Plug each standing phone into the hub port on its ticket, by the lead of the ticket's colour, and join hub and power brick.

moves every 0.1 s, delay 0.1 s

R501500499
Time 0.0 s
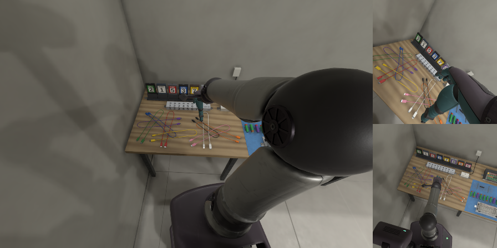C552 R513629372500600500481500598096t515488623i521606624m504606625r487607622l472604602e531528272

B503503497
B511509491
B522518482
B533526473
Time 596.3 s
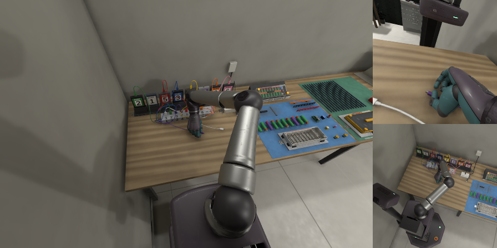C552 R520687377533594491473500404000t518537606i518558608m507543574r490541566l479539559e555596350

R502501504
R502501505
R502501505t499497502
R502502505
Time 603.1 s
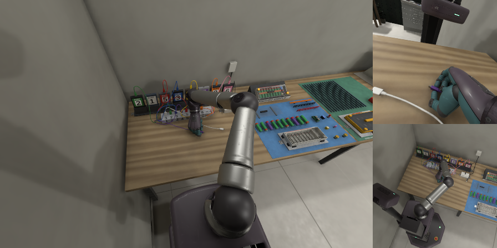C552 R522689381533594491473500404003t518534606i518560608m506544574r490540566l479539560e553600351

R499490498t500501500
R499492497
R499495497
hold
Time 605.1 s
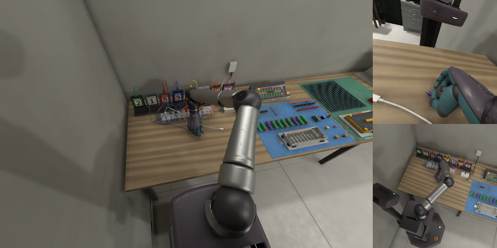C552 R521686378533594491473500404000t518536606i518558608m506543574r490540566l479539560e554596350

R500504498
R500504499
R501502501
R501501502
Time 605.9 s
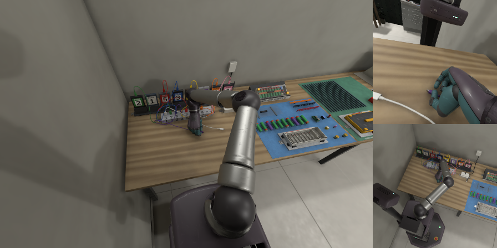C552 R521687379533594491473500404000t518537605i518558608m506543574r490540566l479539560e554597350

R502501505
R502502505t498497503
R502503505
R502504504t498496503
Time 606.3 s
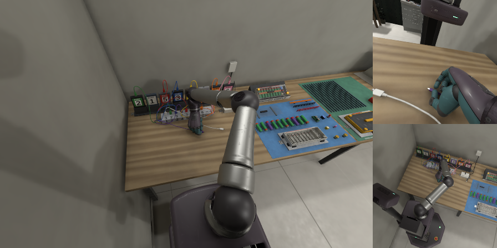C552 R521687381533594490473500404000t518538605i518558608m506543574r490540566l479539560e553598351

R501505504t498496503
R501504503
R502502504t501501499
R502502504
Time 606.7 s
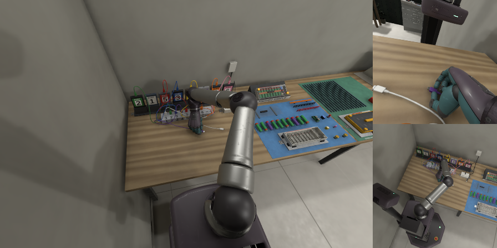C552 R522688383533594490473500404002t516534608i519557607m506543574r490540566l479539560e552599351

R502502504t501502498
R502502505
hold
Ri499502502
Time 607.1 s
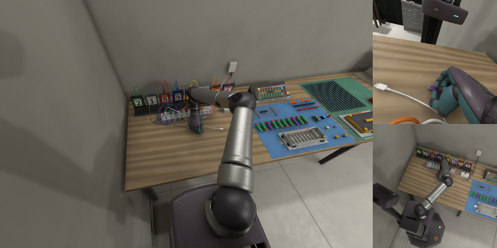C552 R522688384533594490473499404000t517536606i519557607m506543574r490540566l479539560e552600352

hold
hold
hold
R501502499505500499500i499502503
R501502499509500497500
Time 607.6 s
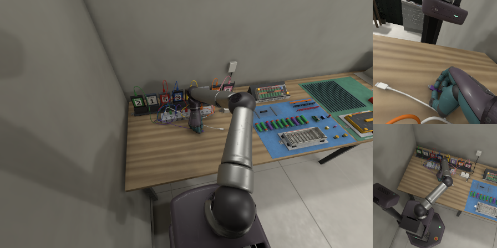C552 R522688384533594490473499404000t517536606i519558607m506543574r490540566l479539560e551600352

R501501498513500496500
R501502498513500496500
R501502497510500498500i499503503
R500502496
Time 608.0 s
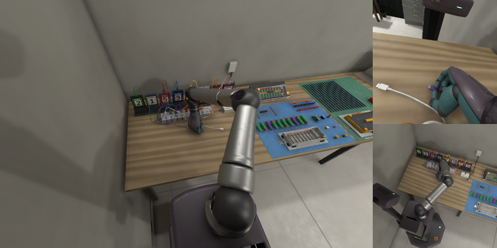C552 R522687385536593502473513404000t517536606i519557607m506543574r490540566l479539560e553594350

R500503495i499504504
R500503495e504501499
R500503496e503503500
R500504496
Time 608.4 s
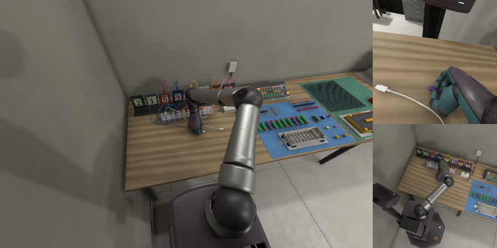C552 R522687383536593504473515405000t517536606i519556607m506543574r490540566l479539560e554593349

R500504497i498505504
R501505497i498506504
Ri498507505
hold
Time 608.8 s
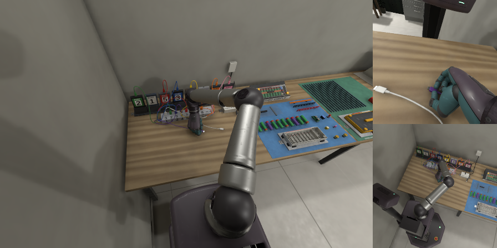C552 R522688383536593504473515405000t517535606i519556606m506543574r490540566l479539560e555593349

Ri498508506
hold
Rt500502500i498509506
hold
R500499499i498510506
Rt501502500i498510507
R500500499
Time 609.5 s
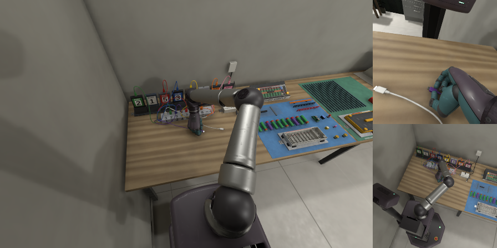C552 R522687383536593504473515405000t517536607i518559608m506543574r490540566l479539560e555593349

Ri499503502
Rt500499500i501496498
R500499499i501495497
Ri501495497
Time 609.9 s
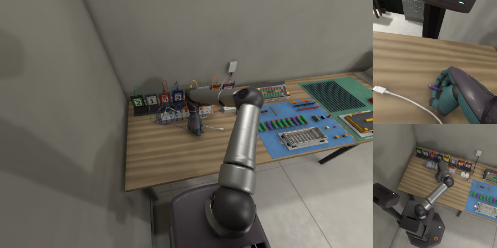C552 R522688383536593504473515405002t518536607i518562611m506543574r490540566l479539560e555593349

Ri500497498
Ri500498498
Ri500499499
Rt500499500i500501500
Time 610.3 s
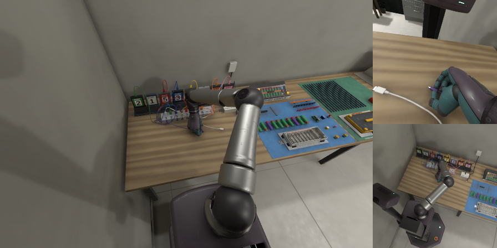C552 R521688382537593504473515405000t518536607i518558608m506543574r490540566l479539560e555593349

R501502499i500501500
R501505499
R501506498
R501504499t500499500
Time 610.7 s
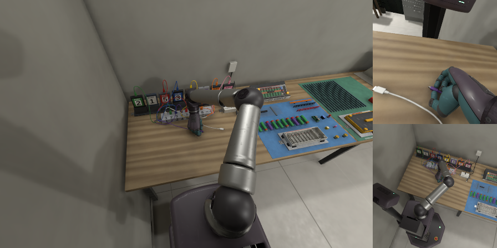C552 R522688382537593504473515405001t518535607i518559608m506543574r490540566l479539560e555593349

R501502499
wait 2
R501498499499500500500
R501494499496500501500
R500491499491500502500
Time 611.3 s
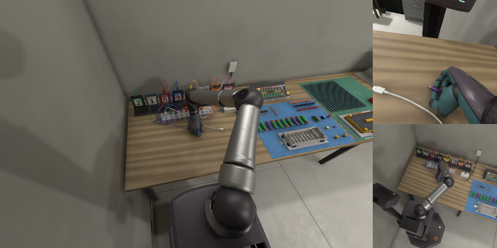C552 R522689382536593504473514405002t518534607i518559608m506543574r490540566l479539560e555594349

R500489499487500503500
R499491498484500504500
R499493498483500504500
R499496498487500504500
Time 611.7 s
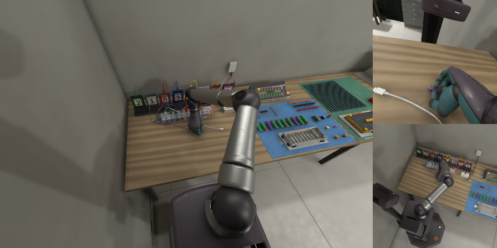C552 R522686382533594491473501404002t518534607i518559608m506543574r490540566l479539560e553598351

hold
R500499498
hold
hold
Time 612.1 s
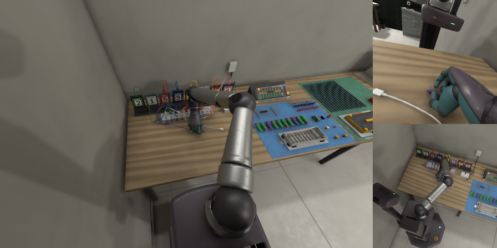C552 R521685381530594483473491404002t518534607i518559608m506543574r490540566l479539560e552601351

hold
Rt500504500i500497500
R500499498t500506497i501494497m500500499r500500499l500500499
R500499497t499503500i500497500m500501500l500500499
Rt500505497i501494497m500500499r500500498
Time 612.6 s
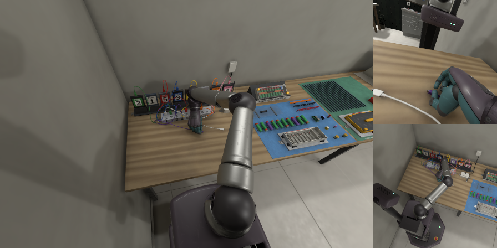C552 R521685380530594483473491404000t518539605i519555607m506543574r490540566l479539559e552600351

R500499497t500499501i500501501m500500501r500500501l500500501
Rt501504497i501495497m500500499r500500499l500500499
Rt500498502i499502502m500500501r500500501l500500501
R500500499
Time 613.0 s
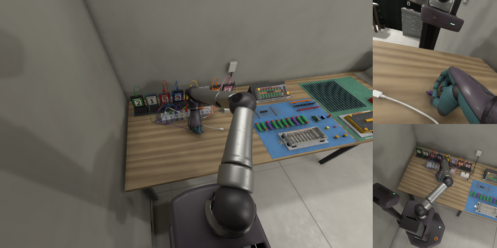C552 R521685380530594483473491404000t518540604i519553606m506543574r490540565l479539559e552600351

R500500499
Ri500501500
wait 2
R500501498
R500502497
R500503497
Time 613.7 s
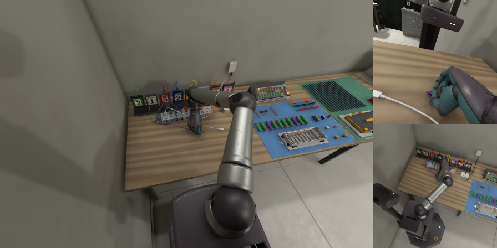C552 R521685380530594483473491404000t517538607i519556608m506543575r490540566l478539560e552600351

R500503498
R501502500
R501502502
R501502503
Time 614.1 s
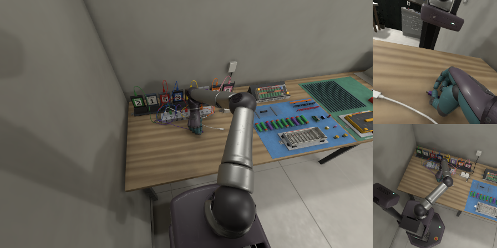C552 R521686380530594483473491404000t518539606i519556608m506543575r490540566l478539560e552601351

R502501504
R502501504t499498501
R502501505
R502502505t499497502
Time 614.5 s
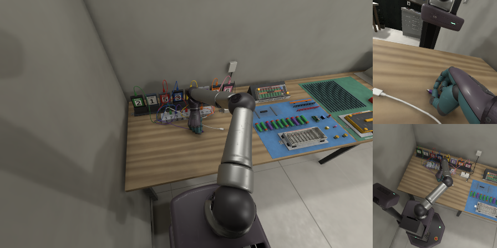C552 R521686381530594483473491404000t518540605i519556608m506543575r490540566l478539560e551601352

R502502504t499497502
R502503504t499496502
R502504504
R502505504t499496503
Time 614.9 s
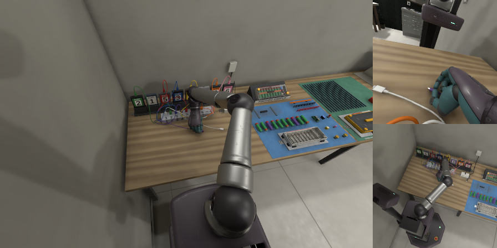C552 R522687383530594483473491404000t518539605i519556608m506543575r490540566l478539560e550602352

R502505503
R502503504t500500501
R501502504t501502499
R501502503t501503498
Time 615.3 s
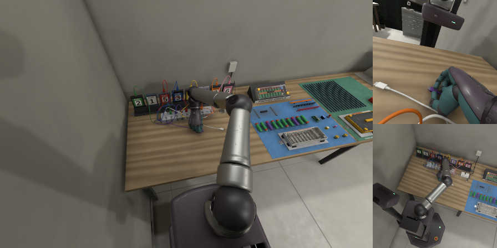C552 R522688384530594483473491404000t517535608i519555607m506543575r490540566l478539560e549604352

hold
Ri499501502
hold
Ri499502502
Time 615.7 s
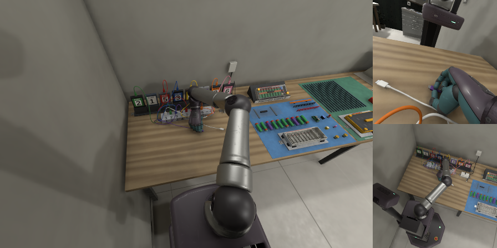C552 R522688385530594483473491404000t518538606i519555607m506543575r490540566l478539560e549604353

Ri499502502
R500502499501500499500
R500501499506500498500
R500501498511500497500i499502503
R500500497516500496500
R500500497517500496500i499503503e514476492
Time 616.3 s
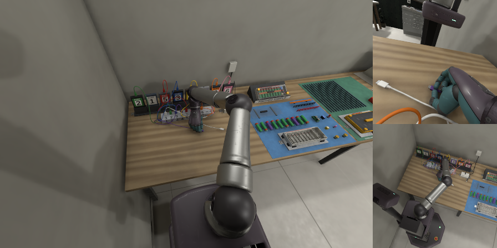C552 R522688385533594488473498404000t518538606i519555607m506543575r490540566l478539560e550600352

R500501496513500497500
R499501496508500498500
R499502495
R499502495i499504503
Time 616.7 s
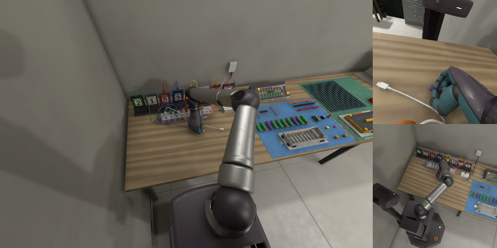C552 R522687385536593501473511404000t518538606i519555607m506543575r490540566l478539560e553595350

R499502495
R499502495
R499503494i499504503
R499504494
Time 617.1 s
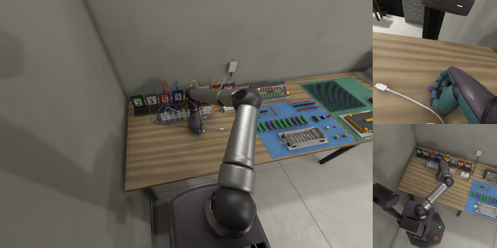C552 R522687384536593501473512404000t518537607i519555607m506543575r490540566l478539560e554594350

Rt500503499
R500504497i499505504
R500505498t500504499
Rt500505498
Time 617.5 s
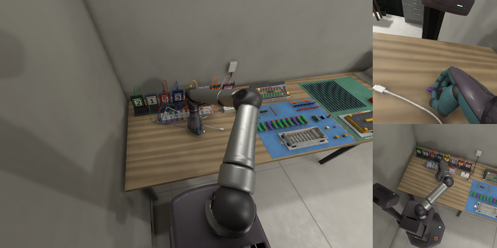C552 R521687383536593502473512404000t518536607i519555607m506543575r490540566l478539560e554594350

Ri498505504
hold
Rt499506497
hold
Rt500504497i498508504
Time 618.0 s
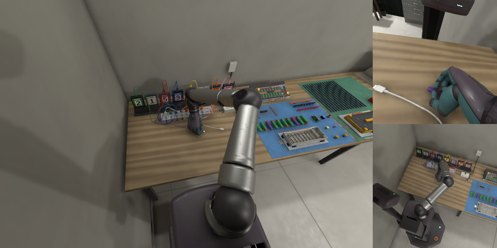C552 R521687383536593502473512404000t517536607i519556607m506543575r490540566l478539560e554594350

hold
R501506498i498509504
Ri498509505
R502506497
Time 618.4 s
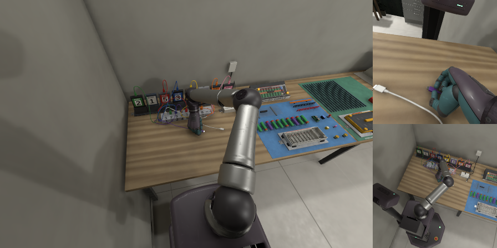C552 R521688383536593502473512404000t517536606i519557606m506543575r490540566l478539560e554594350

hold
Ri498509506
Ri497509507
Rt500503499
Ri497510507
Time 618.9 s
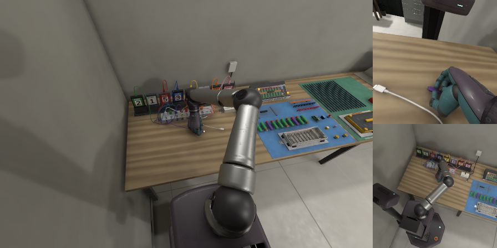C552 R522688383536593502473512404000t517536606i519557606m506543575r490540566l478539560e554594350

hold
Ri497510507
hold
Rt501501499i497513507
R501507497498500501500
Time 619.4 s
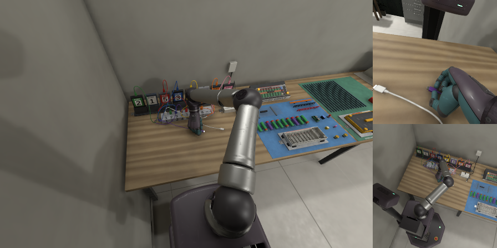C552 R522688383536593501473512404000t517536606i519558607m506543575r490540566l478539560e554594350

R501507497496500501500t501500499i497513507
R501505498496500501500t500499501i499503502
Rt499498501i499502502
Ri499501501
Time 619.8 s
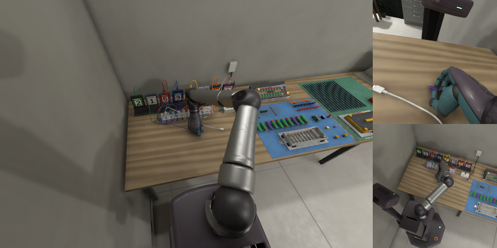C552 R522688382535594498473508404003t518535606i517564610m506543575r490540566l478539560e554596350

R502504499t500499500
Ri499501501
hold
Ri500500501
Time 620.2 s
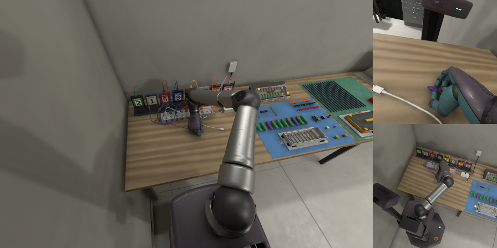C552 R522689382535594497473507404004t518534606i517563609m506543575r490540566l478539560e554596350

Ri500499500
hold
Ri500498500
hold
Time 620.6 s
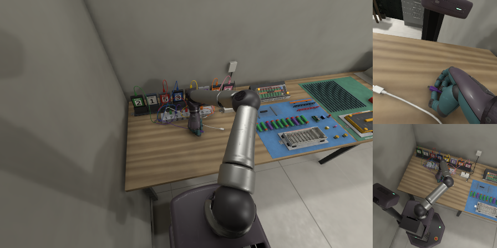C552 R522689382535594497473507404004t518534606i518562608m506543575r490540566l478539560e554596350

hold
R502503500497500501500i500498500
R502503500494500501500t500503499i501495498m500500498r500500498l501500498
R502504500491500502500t501507497i502492496m500500497r500500497l501500497
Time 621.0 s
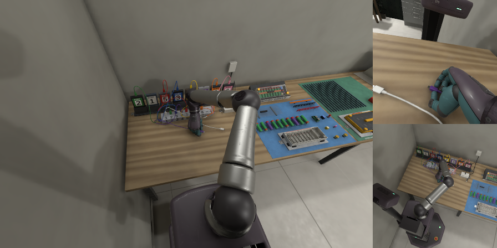C552 R522689382534594497473507404003t518534606i518561608m506543575r490540566l478539560e554597350

R501503500491500502500m500500497r500500497
R501503500493500502500i501495498m500500497r500500497l501500497
R501502499t500504498i500497499m500500497r500500497
Rt500503499i500497500m500500497r500500497l501500498
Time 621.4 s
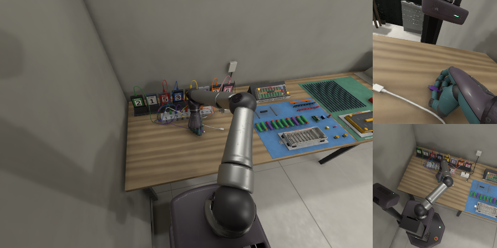C552 R522690382532594488473497404001t518535605i519559606m507543571r490540563l479539557e552601351

Rt500502500i500498500m500500497r500500497l500500498
Rt500501500i500499500m500500497
Rt500500501m500501498r500501499l500501499
Rt500502500i500497499m500501500r500502500l500501500
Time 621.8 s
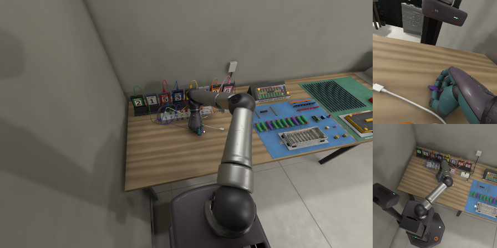C552 R522690382532594487473496404001t518535605i519560607m507544567r490540559l479539554e552602352

Rt500509497i501491496m500500501l500501501
Rt501516492i503484491l500501500
Rt502520488i504481487m500500498r499501498l500501499
R500503498t502520488i504482488l500501498
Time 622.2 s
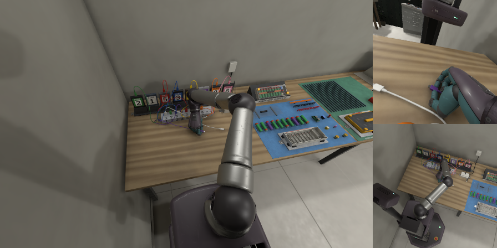C552 R522690382532594487473496404000t518536605i518558607m507544567r490541560l479540554e552602352

Rt503520488i504481488m500500497r500501498l500501498
Rt503520489m500501498r500501498
Rl500500499
hold
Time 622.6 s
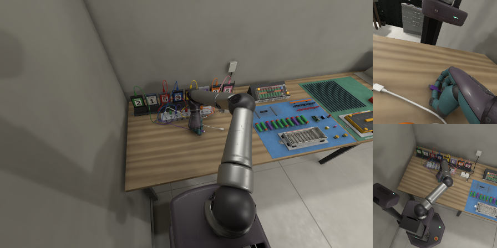C552 R522690382532594487473496404000t518537604i519558606m507545563r490543557l478542552e552602352

hold
R500499499
R500497498
R500491498501501501500
R501484498502502503500t502518490i504483489m500500499
R501476497504503506500t502514493i503486492m500500498r500501499l500501499
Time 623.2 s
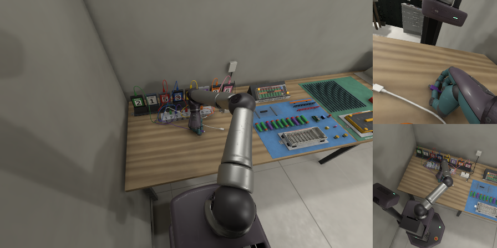C552 R522689382532594487473496404000t518537605i518558607m507545563r490543556l478542551e552601351

R503472497506505509500t501509496i502490495r500501498l500501498
R503469495509507512500t501508497i502491496l500500499
R504468495512509515500t501510495i502490494
R504468496514510517500t501512494i502488493m500500501r500500501
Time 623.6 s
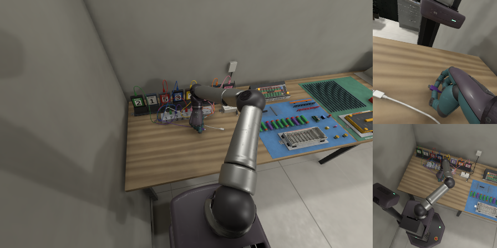C552 R522682381524597491469499405000t518536606i519558608m507545561r490544555l478542550e559594348

R504468497515510518500t502515492i503486491l501500501
R505467499515510518500t502517490i503484490e546477464
R505466501516510519500t503519488i504483488
R506465504516510519500t503520487i504481487
